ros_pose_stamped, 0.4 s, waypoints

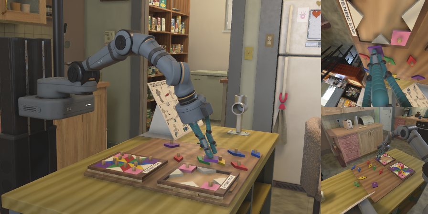R 775 -28 906, 33 29 -90, -69 -57 -44, 12. Base. Camera 1115 -1156 1256, -42 89 -17, 90 43 3
pose: {position: {x: 0.7751, y: -0.0284, z: 0.9058}, orientation: {x: -0.883, y: 0.413, z: -0.091, w: 0.205}}
gripper: {position: 0.0122}
base: {forward: 0.0000, left: 0.0000, turn_left: 0.000}

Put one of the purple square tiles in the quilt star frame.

pose: {position: {x: 0.8204, y: -0.0690, z: 0.8933}, orientation: {x: -0.850, y: 0.474, z: -0.109, w: 0.201}}
gripper: {position: 0.0000}
base: {forward: 0.0000, left: 0.0001, turn_left: 0.000}
